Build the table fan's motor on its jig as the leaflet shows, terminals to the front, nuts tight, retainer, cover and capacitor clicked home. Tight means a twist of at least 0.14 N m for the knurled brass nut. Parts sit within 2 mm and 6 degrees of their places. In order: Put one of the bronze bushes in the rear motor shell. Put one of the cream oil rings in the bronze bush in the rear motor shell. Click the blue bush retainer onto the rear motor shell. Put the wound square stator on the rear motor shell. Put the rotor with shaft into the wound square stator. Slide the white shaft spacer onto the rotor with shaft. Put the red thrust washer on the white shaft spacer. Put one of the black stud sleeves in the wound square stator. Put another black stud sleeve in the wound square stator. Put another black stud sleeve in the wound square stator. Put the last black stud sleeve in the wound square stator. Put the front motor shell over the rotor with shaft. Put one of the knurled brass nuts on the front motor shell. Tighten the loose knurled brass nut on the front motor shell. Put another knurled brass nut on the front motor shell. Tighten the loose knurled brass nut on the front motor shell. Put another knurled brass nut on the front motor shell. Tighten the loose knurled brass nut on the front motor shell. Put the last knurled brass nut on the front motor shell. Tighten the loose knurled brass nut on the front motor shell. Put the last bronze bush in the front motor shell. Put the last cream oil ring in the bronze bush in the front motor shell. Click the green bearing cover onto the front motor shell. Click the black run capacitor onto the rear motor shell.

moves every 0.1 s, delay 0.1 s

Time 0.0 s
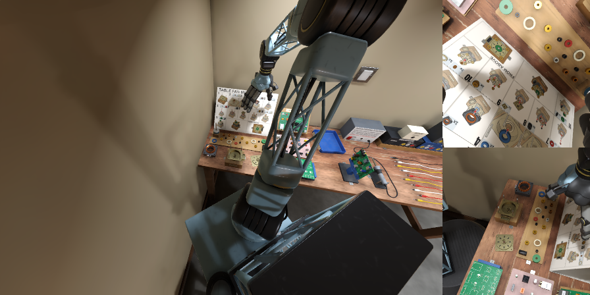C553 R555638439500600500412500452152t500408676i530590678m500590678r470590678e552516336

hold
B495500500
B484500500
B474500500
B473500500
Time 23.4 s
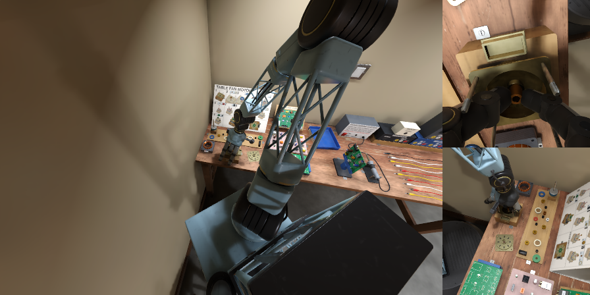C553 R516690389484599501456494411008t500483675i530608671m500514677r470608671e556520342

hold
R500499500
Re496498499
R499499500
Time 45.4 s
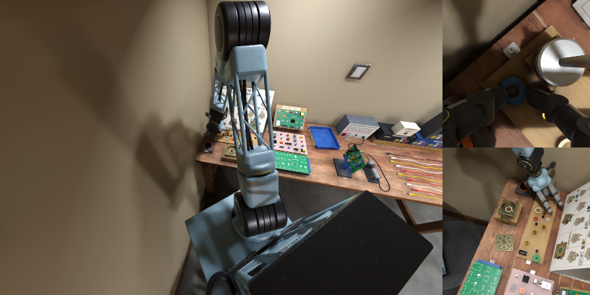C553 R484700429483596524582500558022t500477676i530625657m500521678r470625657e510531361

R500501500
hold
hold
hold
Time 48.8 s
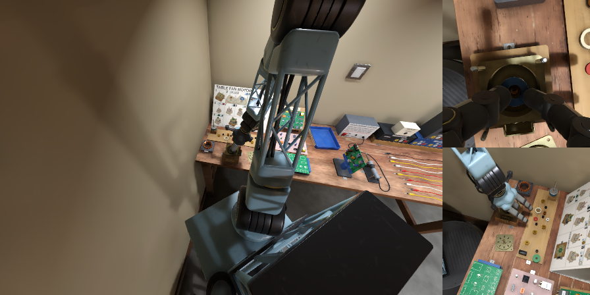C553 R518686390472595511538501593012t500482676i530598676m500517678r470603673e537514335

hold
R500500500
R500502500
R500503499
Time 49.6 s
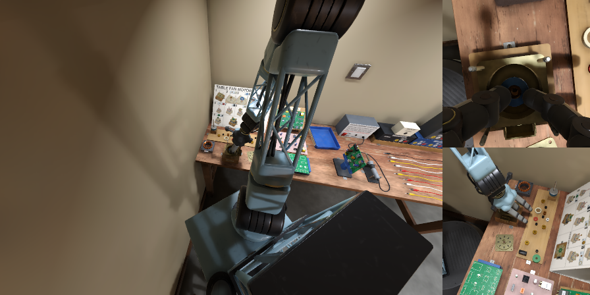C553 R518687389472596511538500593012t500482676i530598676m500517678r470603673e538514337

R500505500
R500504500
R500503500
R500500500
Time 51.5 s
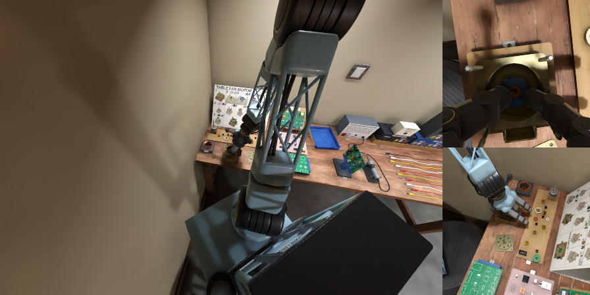C553 R518689389472595511538500593012t500482676i530595676m500518678r470608670e540516340

R500512500
R500500501500500500500
R500500500
R500501500500500499500
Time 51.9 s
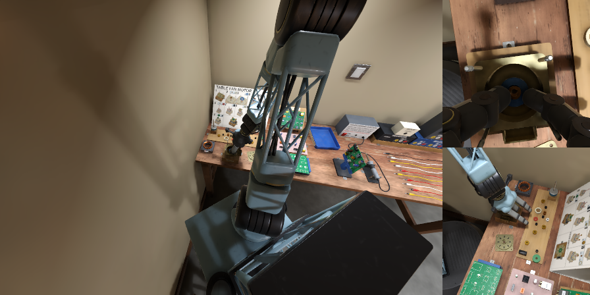C553 R518689389472595511538500593012t500482675i530595676m500517678r470608670e540516339

hold
hold
hold
R500500500
hold
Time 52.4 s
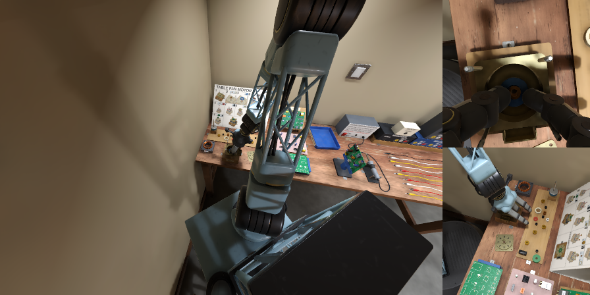C553 R518689389472595511538500593012t500482676i530595676m500517678r470608670e540516339

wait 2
Rt500525488i500499500
Rt500521490i500504498m500468483r500502498
Rt500509496i500516491m500484493r500508494
Rt500498500i500520488m500500499r500513490
Rt500495500i500517489m500504500r500515488
Rt500494500i500514490m500505500
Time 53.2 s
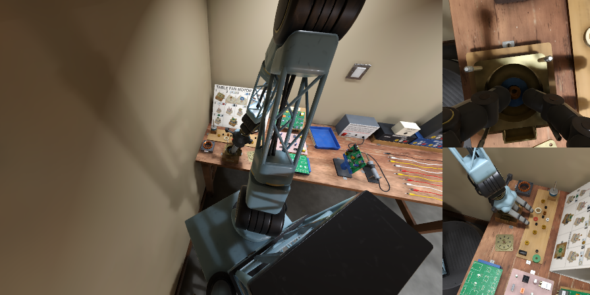C553 R518689389473596511538500593013t500481675i530607669m500517678r470614666e539516339

Rt500493501
Rt500497500i500507495
Ri500505496
R500488500t500501500
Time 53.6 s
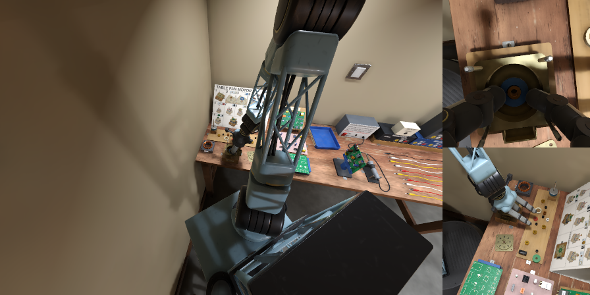C553 R518689389473595511538500593022t500475676i530621659m500521678r470624657e539516339

R500472500499500499500
R499468499498500496500e478484467
R498477499496500492500e478489475
R499485501495500490500e477493484
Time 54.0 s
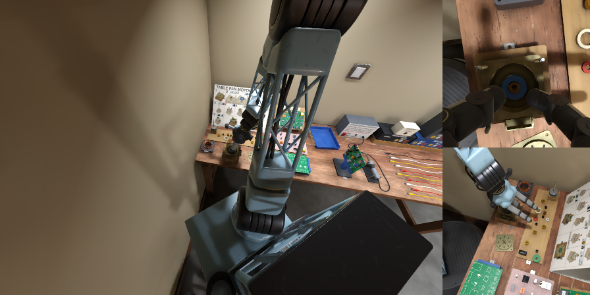C553 R518680389475596510538500592022t500476676i530624657m500522678r470624657e534511330

R498487502495500489500e477495488
R498488501495500487500e478497492
R498491501494500485500e478499497
R499495501496500488500e484500501
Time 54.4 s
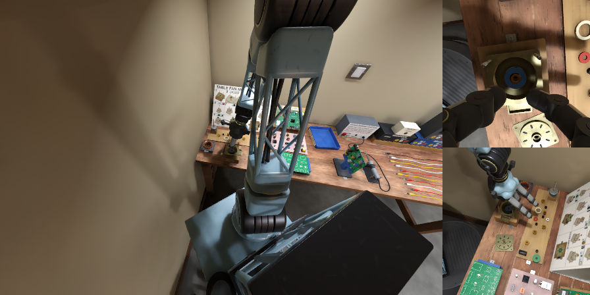C553 R518674389490599504538501592022t500476676i530625657m500522678r470624657e525509324

Re492501501
R501500500
hold
hold
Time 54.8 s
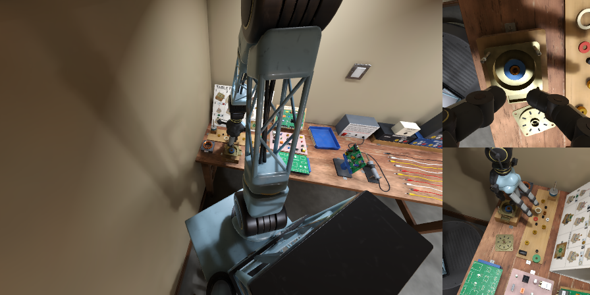C553 R517673389500600500539500592022t500476676i530625657m500522678r470624657e521509324

Rt500494502i500498502m500505502r500498502
R500500500t500476507i500488509m500524506r500489509
Rt500454506i500476516m500545505r500476516
Rt500439499i500471518m500551500r500472517
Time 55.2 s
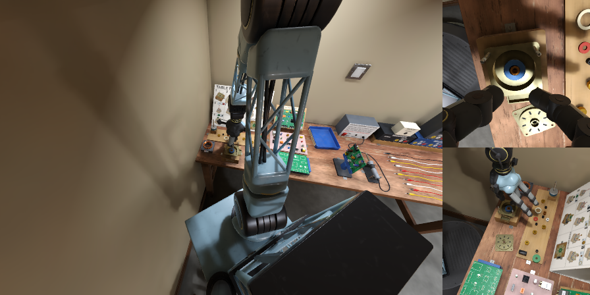C553 R517673390500600500538500592035t500470678i530622660m500529681r470622660e521509324

Rt500453495i500477513m500546494r500476513
Rm500529494
Rt500486495r500494503
hold
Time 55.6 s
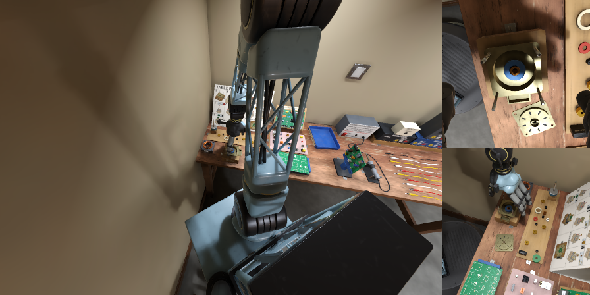C553 R517673390500600500538500592148t500414679i530593677m500585680r470593677e521509324

Rt500496498i500498500m500501499r500499500
R497496501500495500500t500502499i500495500m500496500r500495500
R494490502500489499500t500506499i500493500m500493500r500492500
R491490503500481499500t500509500i500491500m500490500r500490500
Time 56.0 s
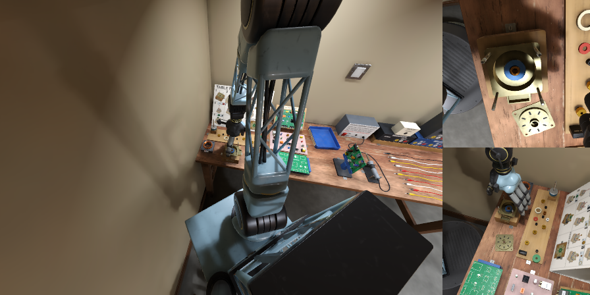C553 R517673390500600500536500593152t500409676i530588678m500589678r470589678e521509323

R489496503500474499500t500510500i500490500m500490500r500490500
R488500505500469499500t500509500i500489500m500490500r500490500
R487500505500468499500t500508499i500490499m500490499r500490499
R486500505501468499500t500506499i500490499m500490499r500490499
